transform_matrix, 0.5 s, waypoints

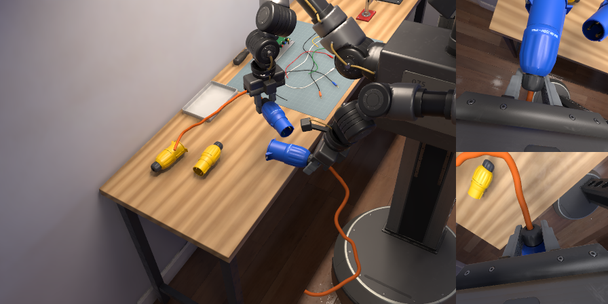R 286 -444 260, 2 0 -100, -85 52 -2, 32. L 428 -221 259, 5 -47 -88, -99 -12 1, 33. Camera 1199 150 1191, -54 -45 -71, -55 83 -10
right matrix: -0.519 -0.855 0.018 0.286 -0.855 0.519 0.001 -0.444 -0.010 -0.015 -1.000 0.260; gripper: 0.032
left matrix: 0.105 -0.993 0.049 0.428 -0.876 -0.116 -0.468 -0.221 0.470 0.006 -0.883 0.259; gripper: 0.033

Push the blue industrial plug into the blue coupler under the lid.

right matrix: -0.516 -0.854 0.068 0.307 -0.851 0.520 0.075 -0.433 -0.100 -0.019 -0.995 0.262; gripper: 0.000
left matrix: 0.104 -0.993 0.052 0.428 -0.875 -0.116 -0.470 -0.220 0.473 0.004 -0.881 0.260; gripper: 0.000
